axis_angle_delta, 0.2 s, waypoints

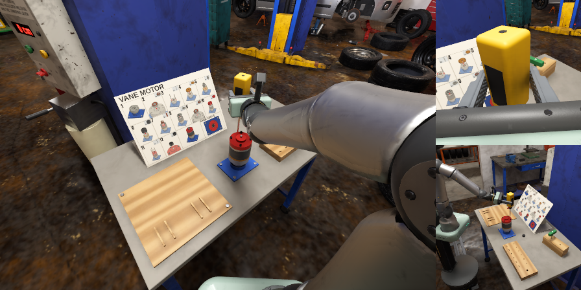R 577 100 313, 97 17 -19, 17 -98 -1, 55. Base. Head 2 45. Camera 14 153 645, 70 3 -71, 4 -100 0

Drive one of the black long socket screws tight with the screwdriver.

position: 0.0 0.0 -0.1; rotation: 0.20 -0.98 -0.02 0.1; gripper: 4.5
base: 0.0 0.0 0.0
head: -0.1 0.0
